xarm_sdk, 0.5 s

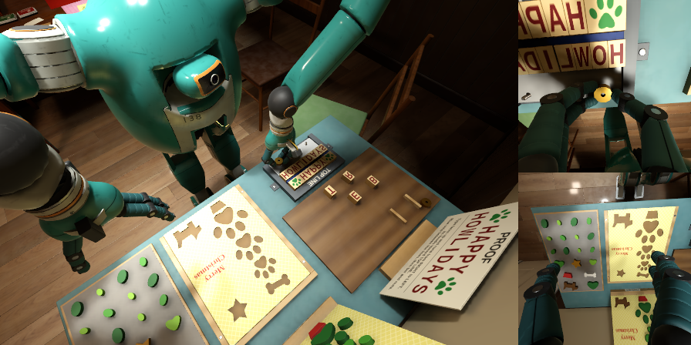R 371 -290 265, 0 0 -100, 0 100 0, 126, tips 0 -75 146, 12 74 147, -12 74 147. L 304 120 35, -1 -1 -100, -13 -99 1, 17, tips 0 17 145, 12 -18 146, -12 -16 146. Base. Camera 617 -188 664, -43 32 -85, 63 78 -3
right.set_servo_cartesian([371.4, -289.5, 264.6, 179.9, 0.0, 179.9])
right.set_gripper_position(850)
right.move_thumb(0.0, -74.9, 145.6)
right.move_index(11.5, 73.6, 146.7)
right.move_middle(-11.5, 73.6, 146.7)
left.set_servo_cartesian([303.7, 120.0, 35.0, 179.6, 0.7, -7.6])
left.set_gripper_position(113)
left.move_thumb(0.0, 16.9, 145.3)
left.move_index(11.5, -17.6, 145.9)
left.move_middle(-11.5, -16.4, 145.8)
base.move(0.0, 0.0, 0.0)

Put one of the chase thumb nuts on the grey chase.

right.set_servo_cartesian([371.5, -289.2, 265.1, 179.9, 0.0, 179.9])
left.set_servo_cartesian([303.1, 121.6, 34.0, 179.4, 0.1, -73.5])
left.set_gripper_position(12)
left.move_thumb(0.0, 8.0, 142.1)
left.move_index(11.5, -11.5, 144.2)
left.move_middle(-11.5, -11.0, 144.1)
base.move(0.1, 0.0, 0.0)
